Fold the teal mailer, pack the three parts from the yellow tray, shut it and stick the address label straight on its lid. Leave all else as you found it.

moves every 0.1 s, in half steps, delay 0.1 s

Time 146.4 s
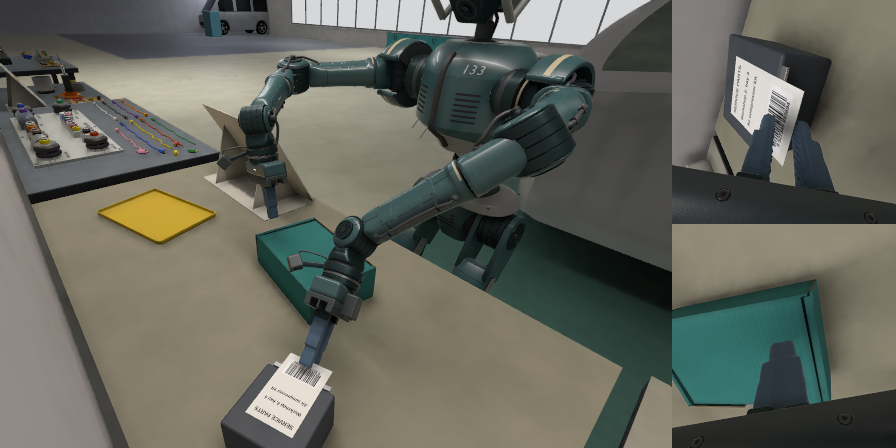C530 R467604434514597480444525579000e470538519 L491617344466564431529576558013e569536375

L495480489
L495484487
L499504494
hold
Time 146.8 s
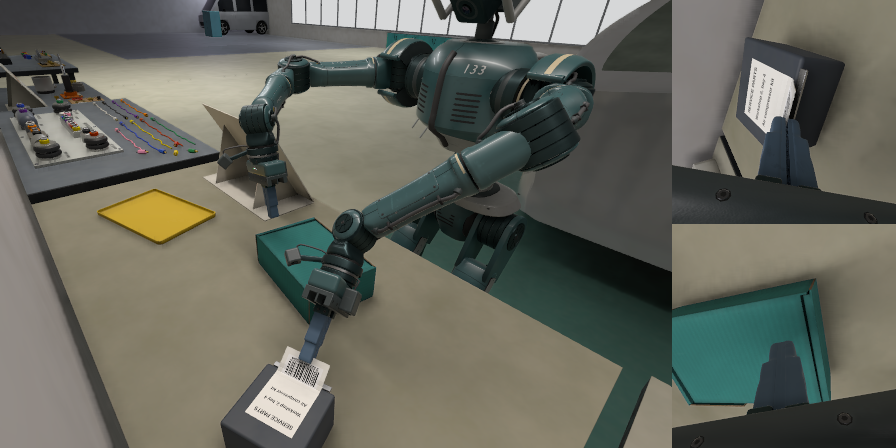C530 R467603434514597480444525579000e470538519 L491613343466564431528577557000e570534375

hold
L499488494
L497468493
L496440492
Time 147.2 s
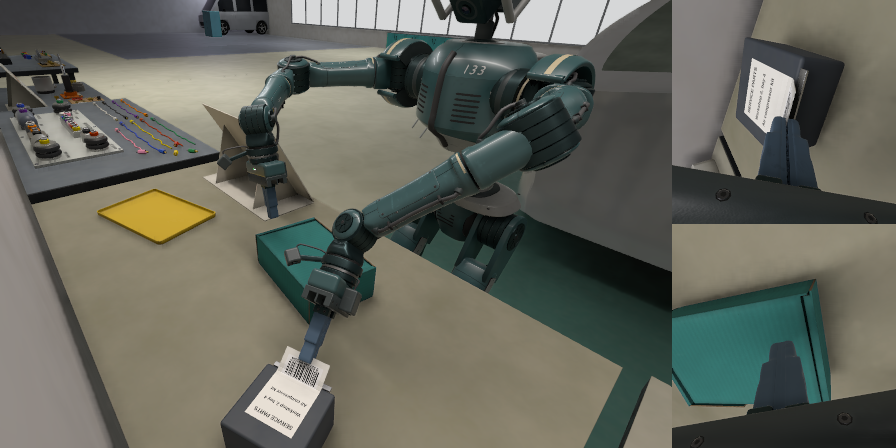C530 R467604434514597480444525579000e470539519 L491613343466565432529576558000e570533375

L496430499
L496428527499504502500
L495440558496510502500
L498464582495516504500
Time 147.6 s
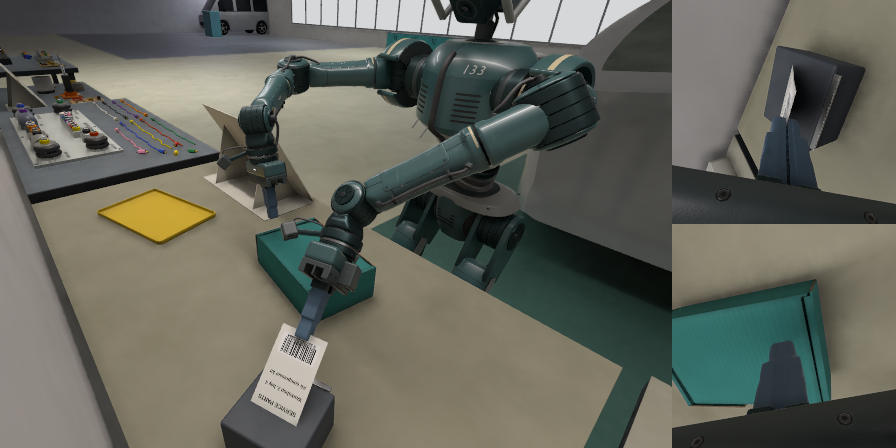C530 R467604434515597480444525579000e470538519 L490598344465564432529577557000e573524374

L499486595495518504500
L498496599496516502500
L498496599496516502500
L498498599495516504500
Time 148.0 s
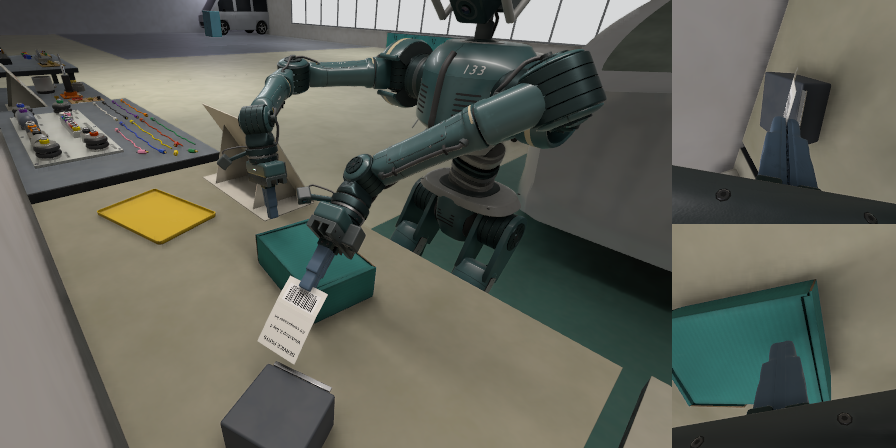C530 R467604434514597480444524579000e470538519 L490593364455561434534580550000e572519376

L498498599495516504500
L499498600496516502500
L499498600498516503500
L498498599497516505500
